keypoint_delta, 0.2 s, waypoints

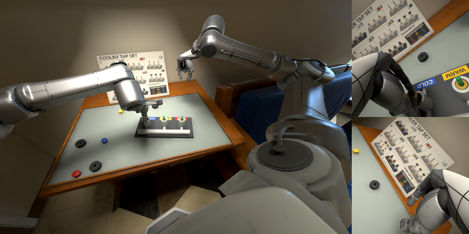R 44 281 577, 0 100 0, -70 0 72, 16, tips 15 28 134, 17 74 136, 7 47 80, -11 43 71. L -151 404 417, -2 100 5, 24 6 -97, 7, tips 17 -33 122, 18 -65 124, 7 -47 75, -11 -44 66. Base. Camera 506, 0 70 71, 100 0 0

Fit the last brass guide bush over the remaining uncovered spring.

R500500500503500497497500503t500500500i500500500m500499500r500501500 L500512501498500504501500495t500498500i500503499m500500499r500500501 B500500500
